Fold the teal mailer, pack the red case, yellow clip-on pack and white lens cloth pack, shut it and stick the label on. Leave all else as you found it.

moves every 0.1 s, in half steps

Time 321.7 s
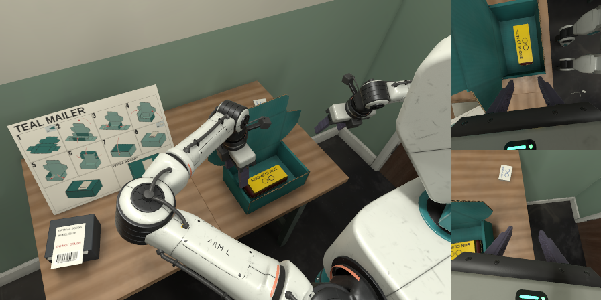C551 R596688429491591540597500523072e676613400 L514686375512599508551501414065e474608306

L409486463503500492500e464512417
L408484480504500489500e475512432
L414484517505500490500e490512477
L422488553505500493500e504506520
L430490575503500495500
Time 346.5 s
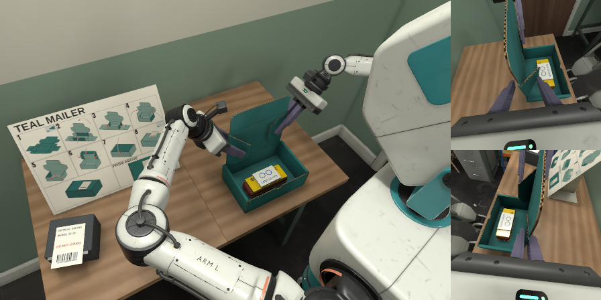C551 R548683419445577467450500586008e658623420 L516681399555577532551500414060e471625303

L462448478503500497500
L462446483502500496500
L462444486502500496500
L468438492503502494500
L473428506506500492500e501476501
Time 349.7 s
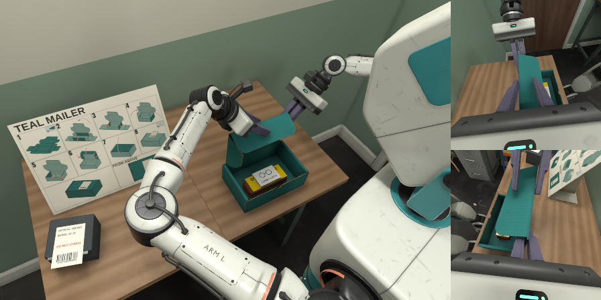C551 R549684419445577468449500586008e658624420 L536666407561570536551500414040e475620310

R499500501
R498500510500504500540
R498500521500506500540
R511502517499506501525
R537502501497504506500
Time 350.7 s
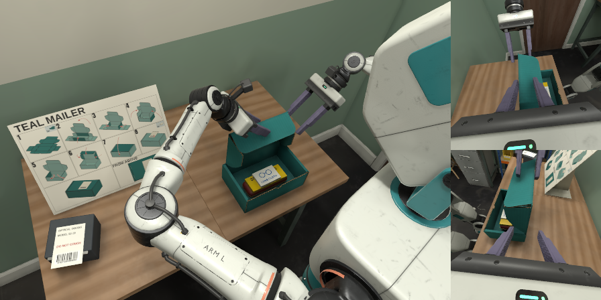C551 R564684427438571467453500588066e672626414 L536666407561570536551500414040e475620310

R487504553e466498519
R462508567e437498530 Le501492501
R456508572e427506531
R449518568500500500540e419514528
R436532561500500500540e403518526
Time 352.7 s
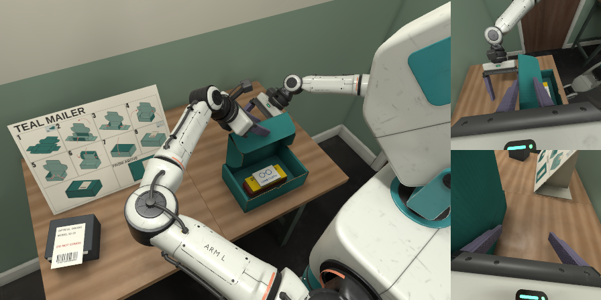C551 R523709430438571466452500588128e629638422 L536666407561570536551500414040e475619310

L521530455521506513500
L525538445526504516500
L525548445528502518500
L523558448529500519500e481490451
L518564455529500519500e488488464
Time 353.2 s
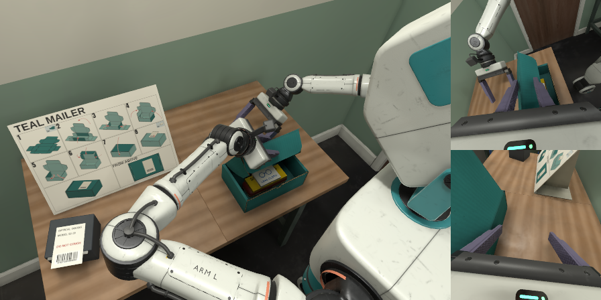C551 R523709430438571466452500588128e629638422 L542673394553568550547526415041e468618295

L516560465526502516500e492506477
L513558471524502513504e489554477
Re499498501 L510560479522500512500e491590473
L505564485522498512500
L502550493515498510500
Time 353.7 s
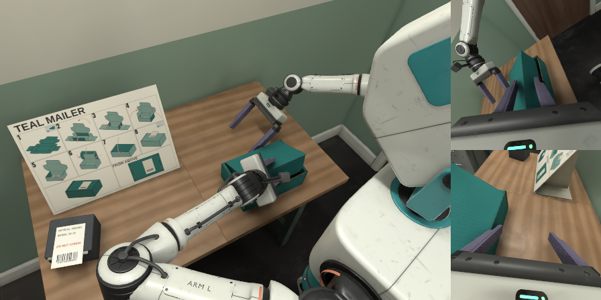C551 R523709431438571466452500588127e629638422 L547690385544559568540554426046e466634287

L497524500
hold
L494506503
hold
hold
L500504492489500494514
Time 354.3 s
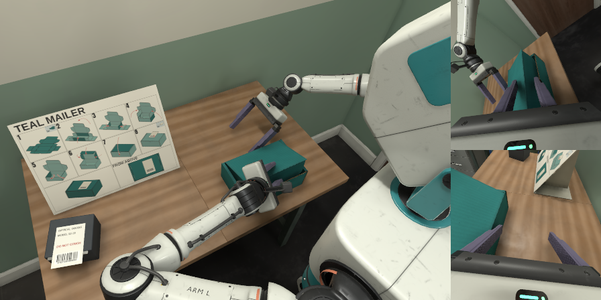C551 R523709430438571466452500588128e629638422 L548693384544558569540556427046e466638286

L506506483476500489500
L507506485469500485500
L504508490468500484500
L502514493468500484500
L502520493468498484500
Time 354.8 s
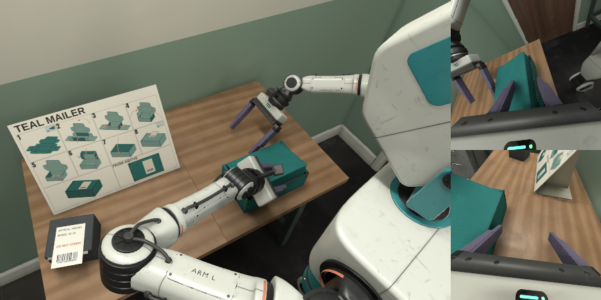C551 R523709430438571466452500588128e629638422 L549695381553568551546527415060e467623293

L502528496466498485500
L503530497469500485500
L503524497480500488500
L502520496
R500500500 L501512499
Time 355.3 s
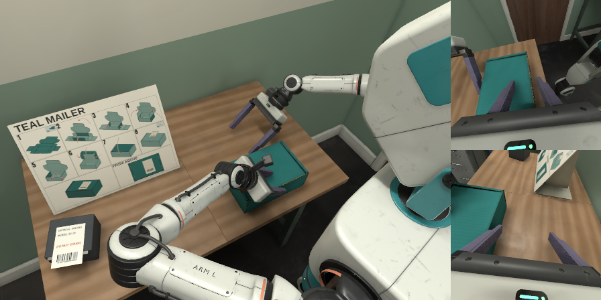C551 R523709430438571466452500588128e629638423 L550701380560570539548507413060e468629296

L501508499
hold
hold
R501482513 L486466494498500504473e493468490
R508460526 L464430488497500508500e491444473
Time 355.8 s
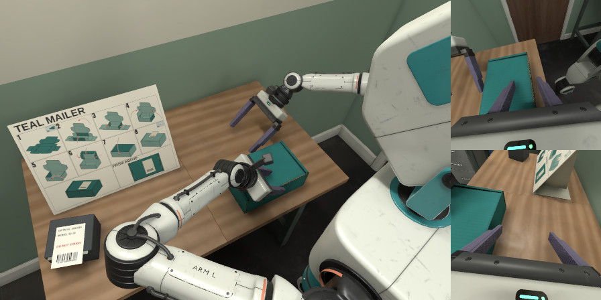C551 R523706432438571466452500588128e629637423 L547695380558572539548508413060e468626295

R529436528500502500500 L433438481498498516500e488446456
R552426520500502500460 L406470474499496523500e487462443
R569432498502500496460 L393484472501496527500e490466440
R579448472503498492460 L389488473501496527500e493470440
R580468451505498487460 L389490473498496527500e496478446
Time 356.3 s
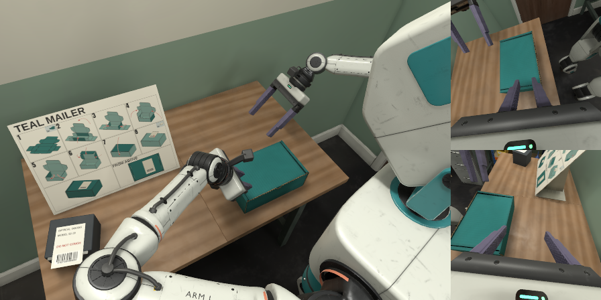C551 R540689432441574469453500588094e645627423 L520688372539583540548519414033e465614280

R579482436507500485460 L388488472498496527500e497482445
R580488430507500485460 L389490467501496527500e500484442
R575488434506498486460 L391492466502496526500
R546494459503498489460 L393494463501498524500
R514500486500498494474 L394496458502500523500
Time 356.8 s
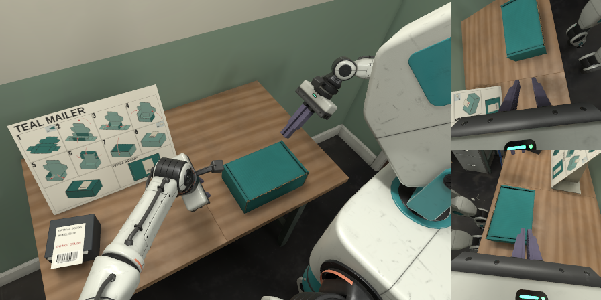C551 R557686417449582474453499588000e664620418 L490685362518589542545531416033e465612263

L395500454505500520500
L398502451507500519500e512514428
L404504448508502517500e516514430
L407506445507502516500
L407508442508502514500
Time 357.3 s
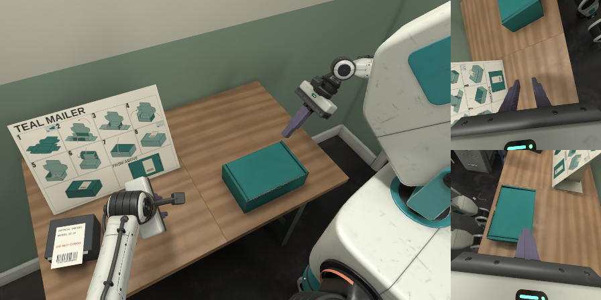C551 R557686417450582473452500588000e663620418 L462686348504588548537543418033e468617243

L407508442508504514500
L408508441508504514500
L408506444510504513500
L409508443510504513500
L408508441508504514500
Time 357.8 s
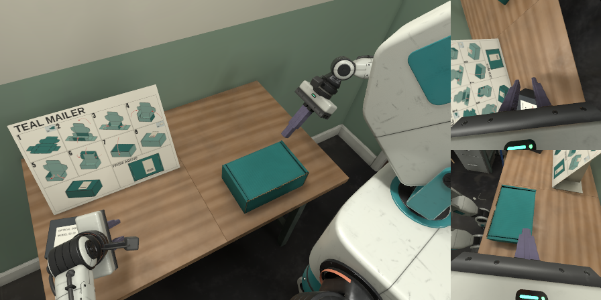C551 R557686417450582473452500588000e663620418 L436688331495583556528555421033e475623229

L408506441508504514500
L408506441508504514500
L407508442510504513500
L414514444512504513500
L440534452518502513500
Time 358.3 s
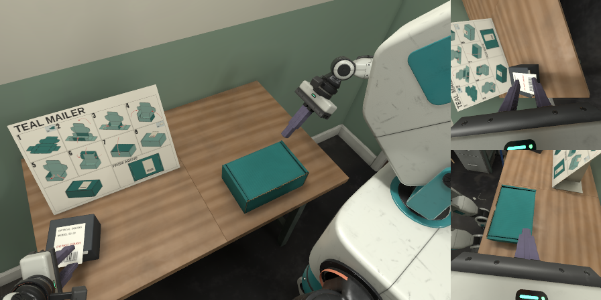C551 R557686417450582473452500588000e663620418 L413691316489576564518564426033e477625225

L466552458525500512500
L481540471520500509500
L492516488
L499502501
hold
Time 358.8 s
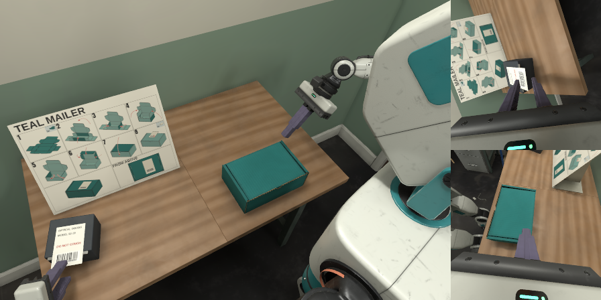C551 R557686417450582473452500588000e663620418 L408698310485567573514574435033e478626224

hold
L497510508
L494524520
L491524534
L489514544500500500467
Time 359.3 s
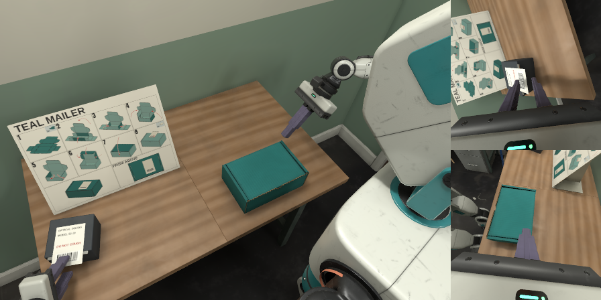C551 R557686417450582473452500588000e663620418 L407702316485567573514574435033e475626228

L493498534
L497486514
L498482504
L499484501
L498486510
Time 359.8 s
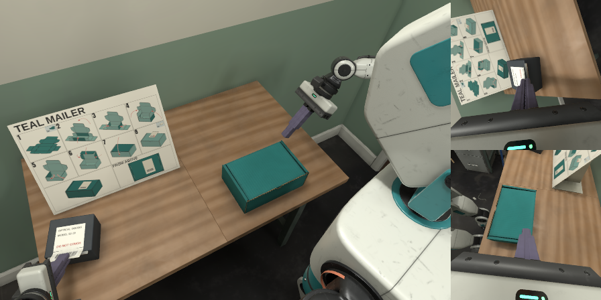C551 R557686417450582473452500588000e663620418 L406698319485567573514575435000e474626230

L498504504
hold
hold
hold
L500492503
L500472503
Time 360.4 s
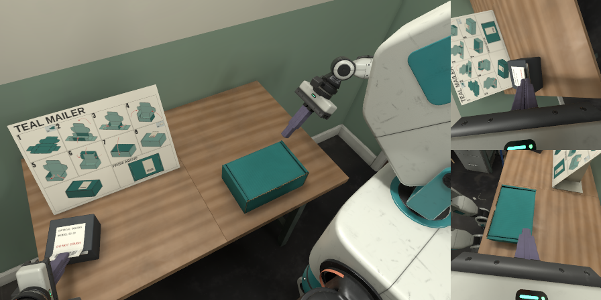C551 R557686417450582473452500588000e663620418 L406697319485567573514574434000e474626230

L500436511493500498500
L505414520486500497500
L526416530486496497500
L550434541486494497500
L570460544489492497500
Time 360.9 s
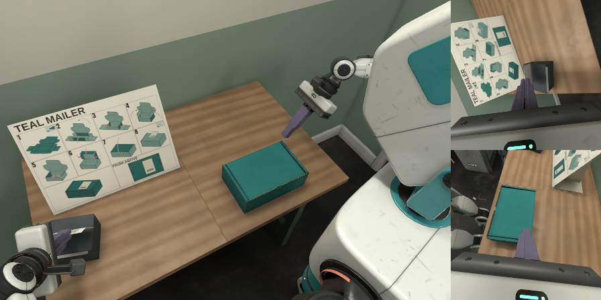C551 R557686417450582473452500588000e663620418 L414677327485575564517566427000e475623229

L582484549492490497500
L589494550493490496500
L591496552494490497500
L592496550494490497500
L592496550493490496500
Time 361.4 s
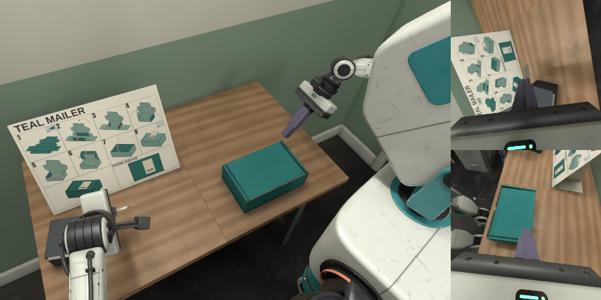C551 R557686417450582473452500588000e663620418 L436675340481579558525561425000e474623230

L591496549493490496500
L591498549494490497500e478480549
L591498549493490496500e474474560
L591496552493492496500e474470574
L591496552494492497500e478466584
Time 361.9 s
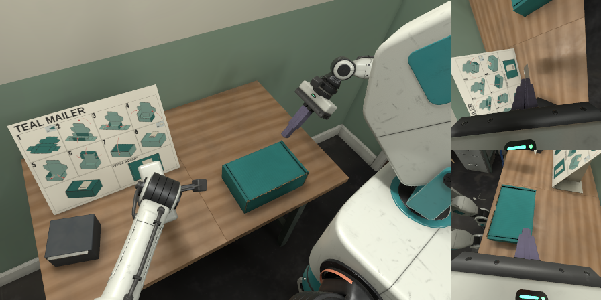C551 R557686417450582473452500588000e663620418 L464674355478584549535554423000e468617245

L591496549494490497500
L592496548496490496500
L592498548497492497500
L594500546500496500500
L595500545504498502500e512478602
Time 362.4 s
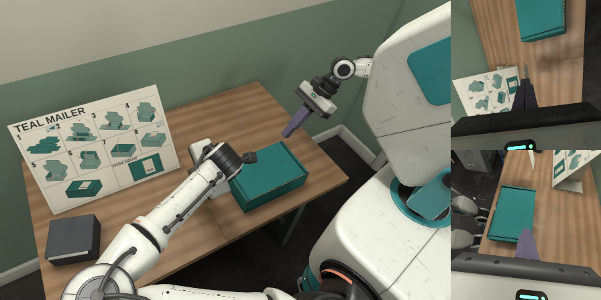C551 R557686417450582473452500588000e663620418 L490673368475585546540552425000e465609273

L595500545508498503500e519478601
L597502543510500504500
L597504541510502504500
L595504542510500504500
L595504542510500504500
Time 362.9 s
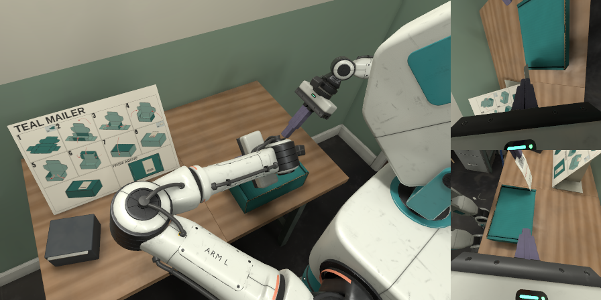C551 R557686417450582473452500588000e663620418 L517674381471580553538561430000e473605302

L598506542510500504500e565496604
L598510539511500503500e577498598
L597512538513502505500
L595512536511502506500
L590512533510500504500
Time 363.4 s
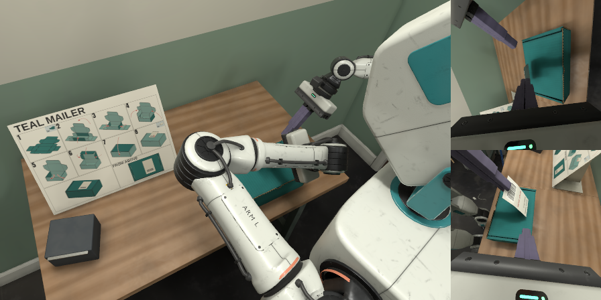C551 R557686417450582473452500588000e663620418 L542677390467573560535568436000e495606329

L557508520507500502500
hold
L499500499500502500500
hold
L500504500
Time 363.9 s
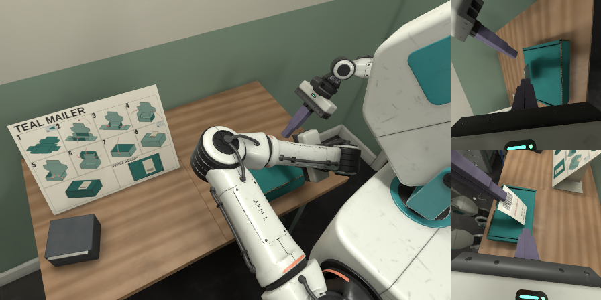C551 R557686417450582473452500588000e663620418 L549678393466571562534571438000e502608335

L499522501
R494502497 L500540500
R467516477502500496500 L503544494
R435532454504500493500 L507542487
R421538446506500492500 L507540485
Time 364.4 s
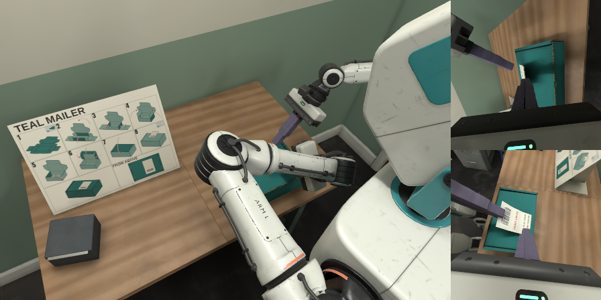C551 R547691410453584474452500588000e655620421 L550688391466571562534571438000e503613337

R426534449504500490500e405488519 L507540485e518518510
R457520469503500494500 L507540485
R486508491 L509536486
R500516500 L506522492
R503530497
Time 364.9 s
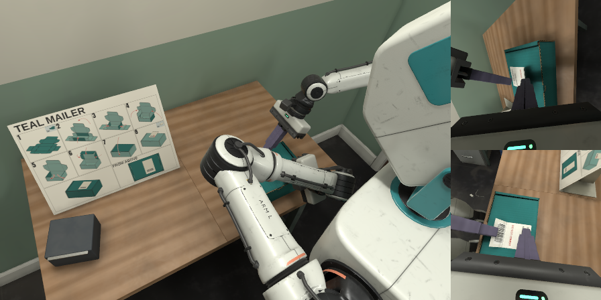C551 R539697405456586476452500588000e642619423 L552697388466571562534571438000e506618339

R501536499
R500534500
R501522501
R503518500500500497500
R503502497
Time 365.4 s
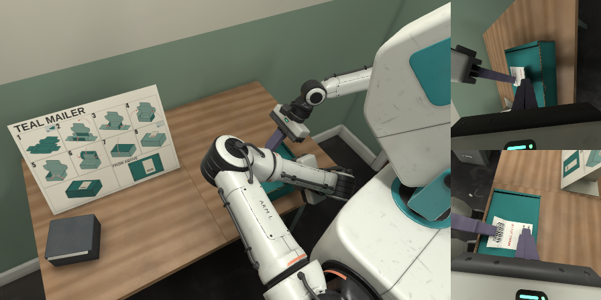C551 R539700404455586476452499588000e642621423 L552697388466570562534571438000e506618339

R507484490
R516480471e514482498
R525490457e516484496
R519508468
R509518486
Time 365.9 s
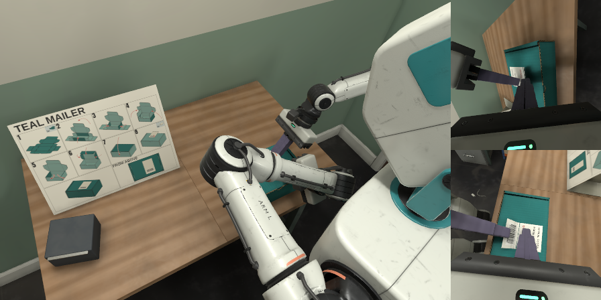C551 R544699397456587476452500588000e645619423 L552697388466571562534571438000e506619339

R503524494
R500522497
R500520500
hold
hold
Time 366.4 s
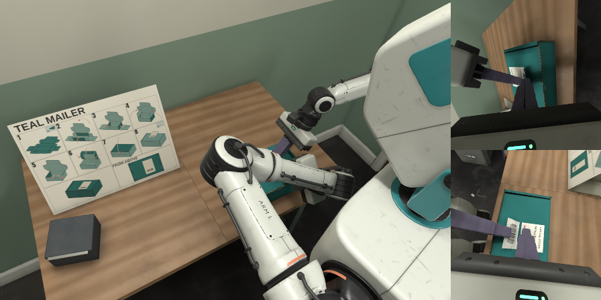C551 R544700397455586476452500588000e645620423 L551697388466571562534570438000e506619339

L501498501500500500514
hold
hold
hold
L501500499500500500500
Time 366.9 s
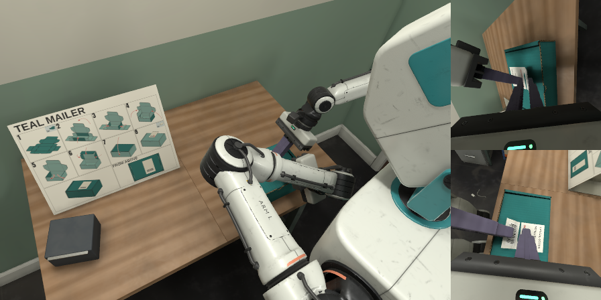C551 R544700397455586476452500588000e645620423 L551697388466571562534571438014e506619339

hold
L504492490
L510476479
L496474473497502494500
L468484472490508484500
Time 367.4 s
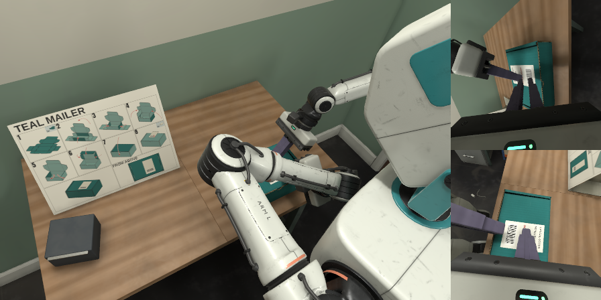C551 R544700397455586476452499588000e645620423 L553692384468572562535570437014e504617338

R501504499 L446492472485510476500
R500478500 L437494472484510474500
R504458493 L433492470485510476526e395478387
R509460483 L429488468485510476500
R515480472 L424486467486508477500
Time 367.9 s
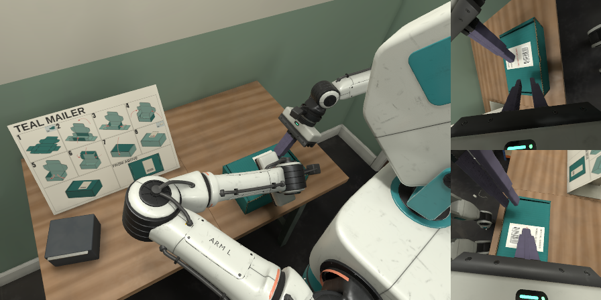C551 R545693394456587476452500588000e646617422 L533689375494585552542549424035e475611309

R521498461 L422486470489506480500
R519514465 L419486472489504483500
R510530479e499504501 L417486471488504481500
R504540493 L417486471488506481500
R500540497 L417488471489506483500
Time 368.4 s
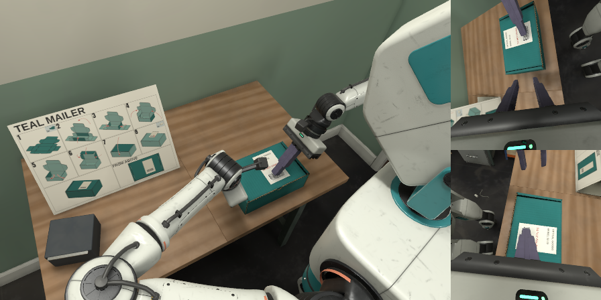C551 R549700388456587476452500588000e648618422 L510685366513590542546532417040e465611276

R501530499 L440490477490504487500
R503516500 L473496489
hold
L501502501
L501500501500500500500
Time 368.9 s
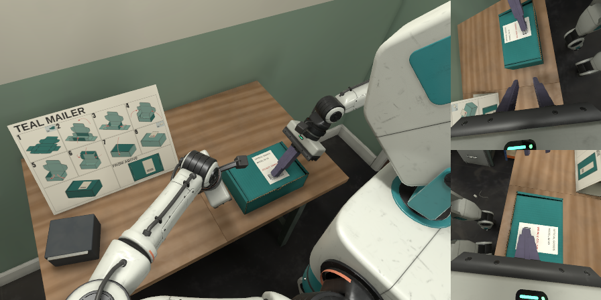C551 R548701388455586476452499588000e647619422 L505684364518590539546528416040e464613269

R508498503500500497540
R515462507
R528438518 L500500500
R552448531500500497500
R568468543
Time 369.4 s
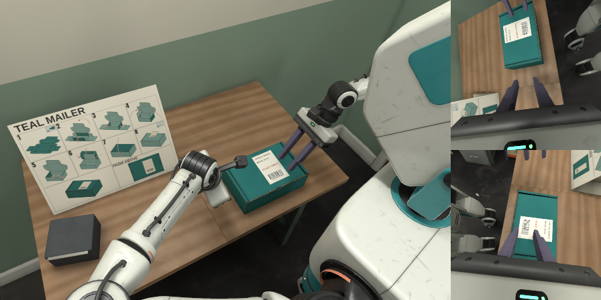C551 R557690393456587476452500588040e657617420 L505684364518590540546528416040e464613269

R572478547500500497500e576502469
R572482547e574502465
R574484549503498497500
R575484547
R574482549500500497500
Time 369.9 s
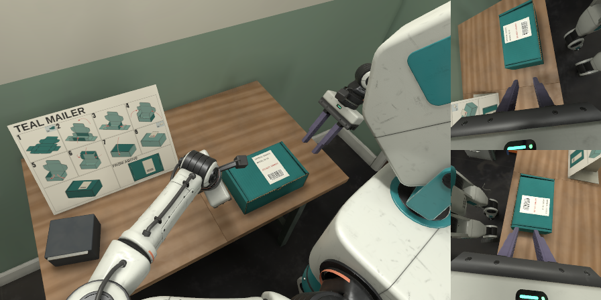C551 R576686405457588477452499588040e678620410 L505684364518590540546528416040e464613269

R557488537
R526496516
hold
hold
R499500501501500499500
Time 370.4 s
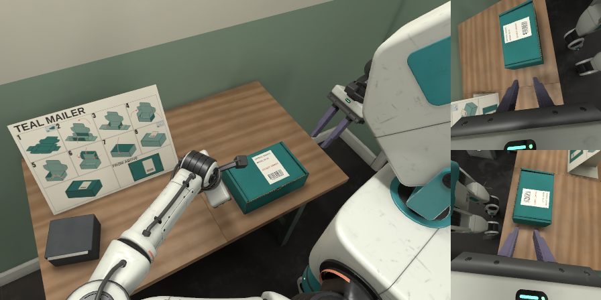C551 R583684410458588477452500588040e684622406 L505684364518590540546528416040e464613269

hold
R500500500
hold
hold
hold
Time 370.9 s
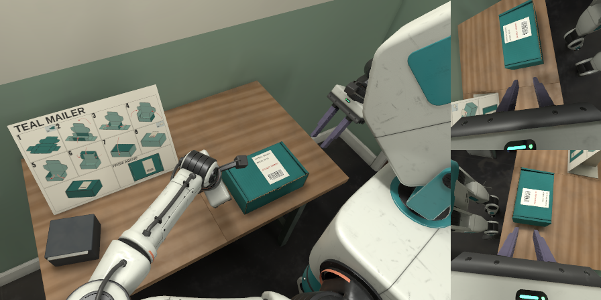C551 R583684410459588477452500588040e684621406 L505684364518590539546528416040e464613269

hold
hold
hold
hold
hold
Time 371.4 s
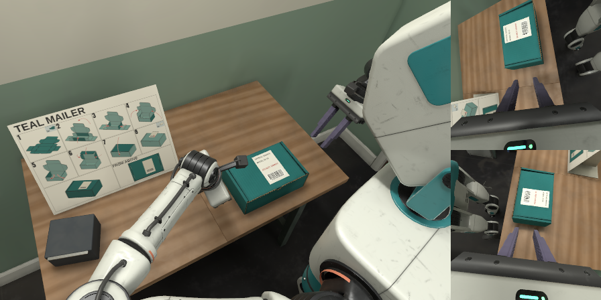C551 R583684410459588477452500588040e684621406 L505684364518590539546528416040e464613269

done
